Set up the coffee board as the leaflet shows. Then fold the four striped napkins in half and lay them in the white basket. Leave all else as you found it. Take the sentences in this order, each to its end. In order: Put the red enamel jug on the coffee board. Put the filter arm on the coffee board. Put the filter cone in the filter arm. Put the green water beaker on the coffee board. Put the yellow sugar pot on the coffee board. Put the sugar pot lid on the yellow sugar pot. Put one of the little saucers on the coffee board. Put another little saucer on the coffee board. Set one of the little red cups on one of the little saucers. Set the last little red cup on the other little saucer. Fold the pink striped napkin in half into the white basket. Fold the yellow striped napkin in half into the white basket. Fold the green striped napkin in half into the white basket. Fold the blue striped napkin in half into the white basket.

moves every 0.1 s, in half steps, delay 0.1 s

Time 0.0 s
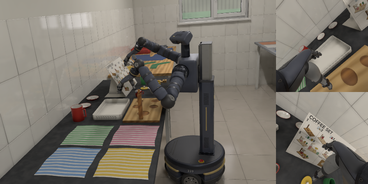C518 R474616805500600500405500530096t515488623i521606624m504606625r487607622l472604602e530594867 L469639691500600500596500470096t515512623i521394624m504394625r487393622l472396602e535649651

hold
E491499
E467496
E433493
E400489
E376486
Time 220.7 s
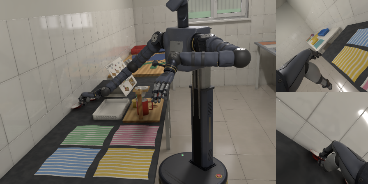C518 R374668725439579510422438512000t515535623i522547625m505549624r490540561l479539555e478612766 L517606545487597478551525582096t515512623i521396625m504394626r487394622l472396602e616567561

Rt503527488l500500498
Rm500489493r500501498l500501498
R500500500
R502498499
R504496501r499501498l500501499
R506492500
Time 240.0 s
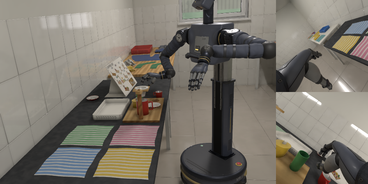C518 R498643743430571493429430496027t515526624i524567625m506568625r490540567l479539560e547606826 L565606579486597478551526582096t515512623i521396625m504394626r487394622l472396602e664567594

R447490561501518494500
R448490559501518494500
R448490559501518494500
R448490559501516494500
R448490559501516494500
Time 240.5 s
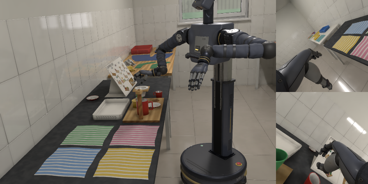C518 R484641760434575505425434508027t515526624i524567625m506568625r490540567l479539560e541592831 L565606579486597478551525582096t515512623i521396625m504394626r487394622l472396602e664567594

R452492556501516494500
R455492550501516496500
R461492543501514496500
R469492535501510496500
R479496524500506498500
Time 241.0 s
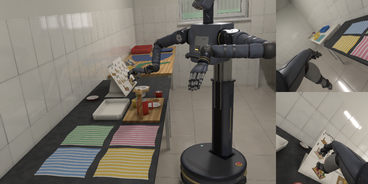C518 R472639774439578514424438518027t515526624i524568625m506568625r490540567l479539560e537581833 L565606579487597478551525582096t515512623i521396625m504394626r487394622l472396602e664567594

R487498516500504500500
hold
hold
hold
B503500501
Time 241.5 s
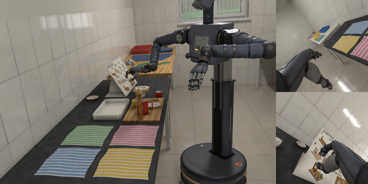C518 R468639778440579516424438521027t515526624i524568625m506568625r490540567l479539560e536578834 L565606579487597478551525582096t515512623i521396625m504394626r487394622l472396602e664567594

B511500506
B524500513
B537501519
B547501524
R494502492 L495506493 B555501528
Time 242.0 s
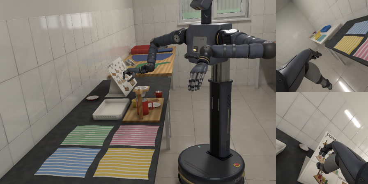C518 R460638769439578514424438518027t515526624i524568625m506568625r490540567l479539560e526578825 L563605573487597478548526584096t515512623i521396625m504394626r487394622l472396602e661567590

B561502531
B565502534
B566502533
B564502532
B559502531
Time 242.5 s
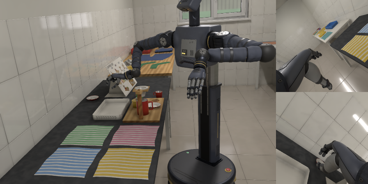C518 R431638729439579507422438509027t515526624i524568625m506568625r490540567l479539560e490578793 L556606546490597477538526589096t515512623i521396625m504394626r487394622l472396602e651567575

B552502526
R505498504500500500500 B544501521
B533501515
R502498505 L500496504 B520500510
hold
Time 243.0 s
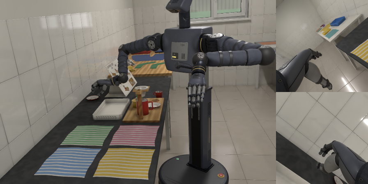C518 R411639694439579502421439502027t515526624i524568625m506568625r490540567l479539560e464578765 L552606523492597476530525592096t515512623i521396625m504394626r487394622l472396602e645567562

hold
hold
hold
hold
hold
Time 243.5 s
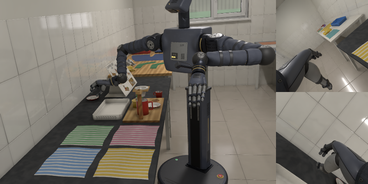C518 R410638693438579501421438501027t515526624i524568625m506568625r490540567l479539560e462577763 L552605523492597476529526592096t515512623i521396625m504394626r487394622l472396602e644567561

hold
hold
hold
hold
hold
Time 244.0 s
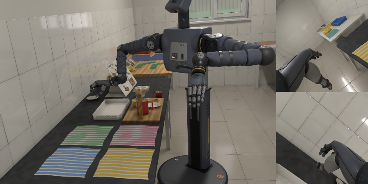C518 R410638692438579501421438501027t515526624i524568625m506568625r490540567l479539560e462577762 L552606523492597476529526592096t515512623i521396625m504394626r487394622l472396602e644567561

E490497
E466491
E433482
E400473
E376467
